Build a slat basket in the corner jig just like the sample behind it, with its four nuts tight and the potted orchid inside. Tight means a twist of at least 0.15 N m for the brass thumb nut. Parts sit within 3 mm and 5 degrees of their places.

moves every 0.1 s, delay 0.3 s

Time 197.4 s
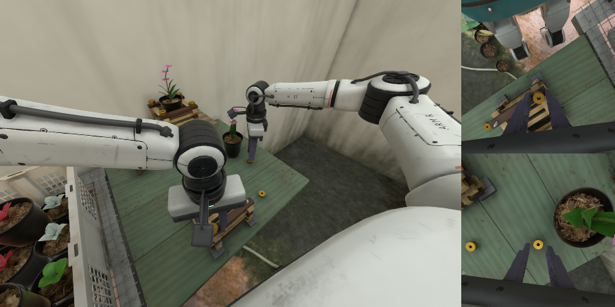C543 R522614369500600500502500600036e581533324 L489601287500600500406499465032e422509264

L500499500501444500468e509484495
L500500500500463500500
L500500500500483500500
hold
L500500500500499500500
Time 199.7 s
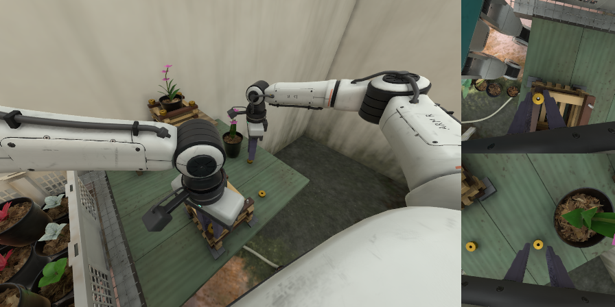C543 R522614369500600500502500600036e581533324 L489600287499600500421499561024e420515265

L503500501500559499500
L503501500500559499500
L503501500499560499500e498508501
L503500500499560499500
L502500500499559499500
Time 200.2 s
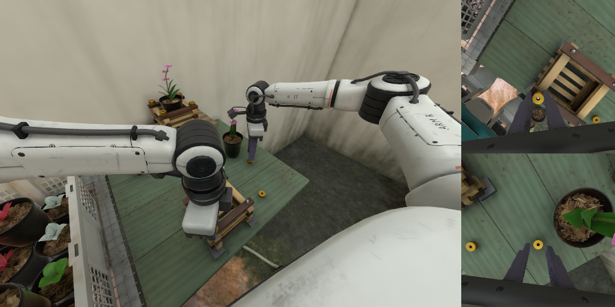C543 R522614369500600500502500600036e581533324 L489601287499600500521500598024e419521266

L502501499500559499500e500507501
L502500499500560500500
L502500499499560500500
L501500499499559500500e501504501
L501500499499557500514
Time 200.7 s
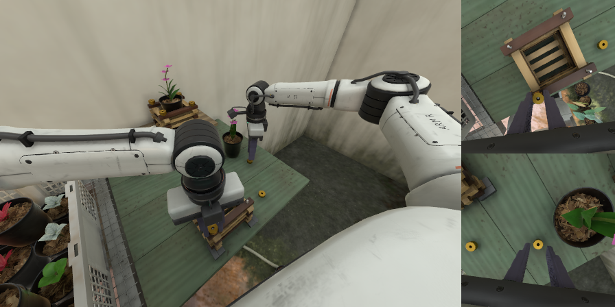C543 R522614369500600500502500600036e581533324 L489601287500600500597500524024e418525267

L501500499500543500508
L501500500500526499500
L501500500499508500500
L500500500500490500500
L500500500500467500500e499495499
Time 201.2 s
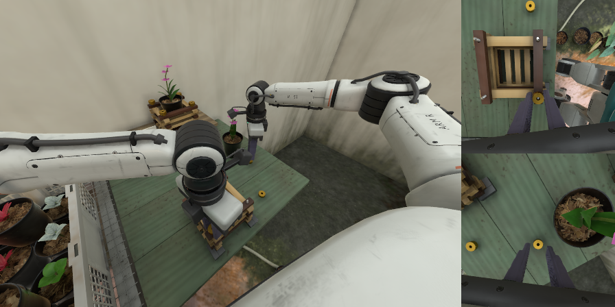C543 R522614369500600500502500600036e581533324 L489601287499600500571501429024e417528267

L499500500500450500500
L500500500500442500500
L500500500500441500500e500493499
L500500500500441500500
L500500500500441501500
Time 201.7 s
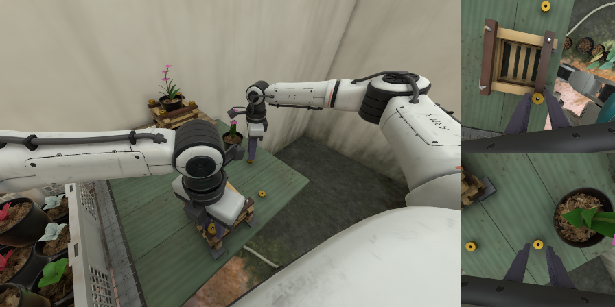C543 R522614369500600500502500600036e581533324 L489601287500600500591500458032e418527267

L500500500500441501500e501491499
L500500500501440500500
L500500499501440500500
L500500500500441500500e502492499
L500500500500441500500
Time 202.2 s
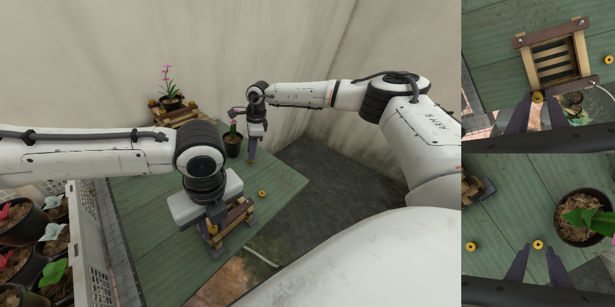C543 R522614369500600500502500600036e581533324 L489601287500600499577501563032e418523267

L500500500500441500500
L500500499500441500500e504491499
L500500500500441500500
L500500500500441500500e504488498
L500500500500441500500
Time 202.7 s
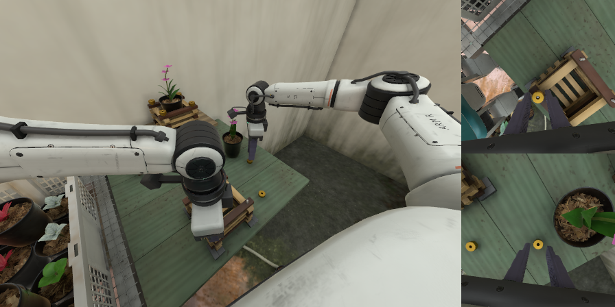C543 R522614369500600500502500600036e581533324 L489601287500600500476500597032e419519266

L500500501500441500500
L500500500500441500500e504487497
L500500500500441500500
L500500500500441500500
L500500500501440500500e506486496
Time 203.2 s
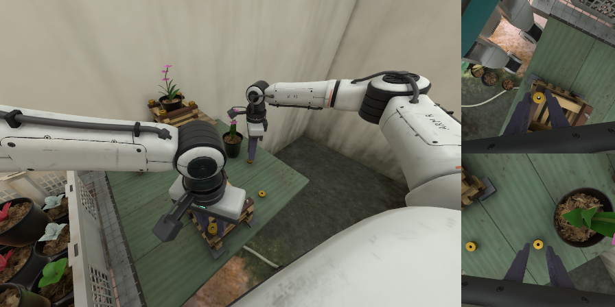C543 R522614369500600500502500600036e581533324 L489601287499600500402499521032e421513265

L500500500500440500500
L500499500500441500500e508484495
L500500500500445500468
L500500500501463500500
L500500500500483500500
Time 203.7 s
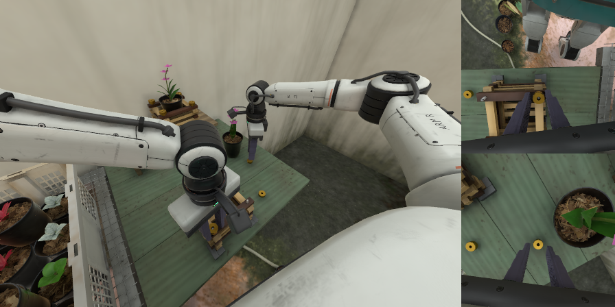C543 R522614369500600500502500600036e581533324 L490601287499600500440499420032e424506263

L500500500500495500500
hold
hold
hold
hold
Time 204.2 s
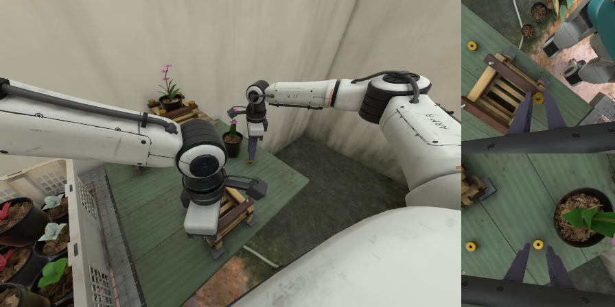C543 R522614369500600500502500600036e581533324 L489600287499600500493500400024e427501262

L500500500500525500500
L500500500500550500500e492512504
L500500500500558500500
L500500501499558500500
L500500501499559500500e493514504
L501500501499559500500
L501500501500559500500
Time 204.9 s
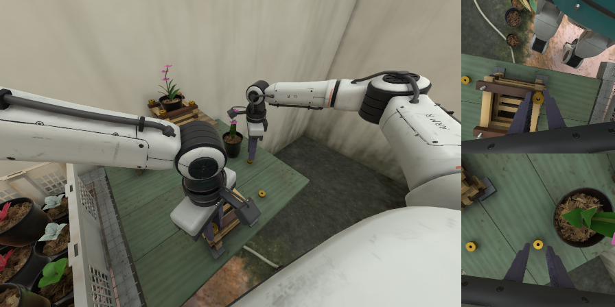C543 R522614369500600500502500600036e581533324 L489601287499600500439500421024e424506263

L501501501500559499500e495512502
L501501501500559499500
L502500501500560500500
L502500501500560500500e498510502
L502500501499559499500
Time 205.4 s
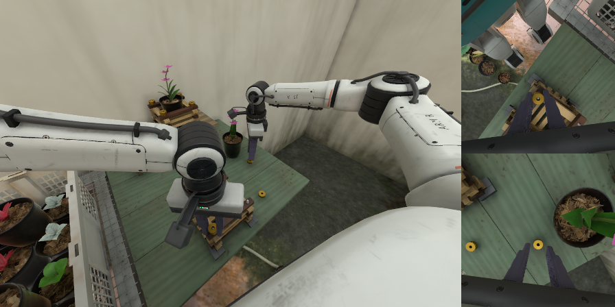C543 R522614369500600500502500600036e581533324 L489601286499600500402499520024e421513265

L503500501499559499500e498509502
L503500501500559499500
L503500500500559499500
L503501500500559499500e499508501
L503501500499560499500
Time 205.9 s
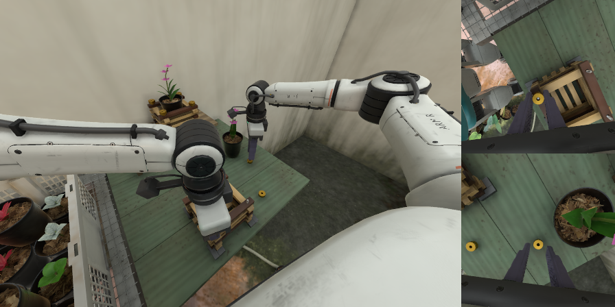C543 R522614369500600500502500600036e581533324 L489601287499600500476500597024e419519266

L503500500499560499500
L502500499499559499500e499506501
L502500499500558499500
L502500499500553500500
L502500499499547500500
